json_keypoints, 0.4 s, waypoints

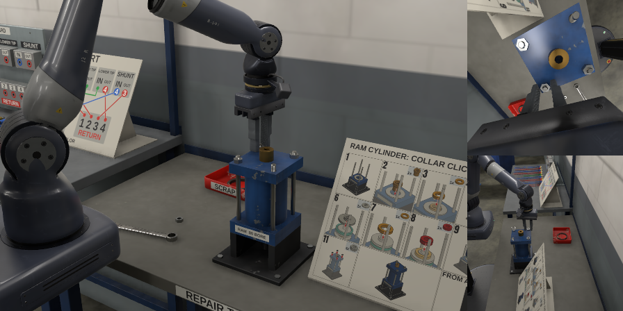R 448 -241 244, 0 0 -100, -99 14 0, 24. Base. Camera -528 -850 665, 77 53 -36, 57 -82 -2
{"arm": {"points": [447.9, -241.9, 364.3, 470.1, -244.6, 244.3, 426.0, -238.2, 244.3]}, "base": [0.0, 0.0, 0.000]}

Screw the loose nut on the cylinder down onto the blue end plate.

{"arm": {"points": [447.6, -241.7, 364.5, 469.5, -236.2, 244.6, 426.3, -246.8, 244.5]}, "base": [0.0, 0.2, 0.000]}
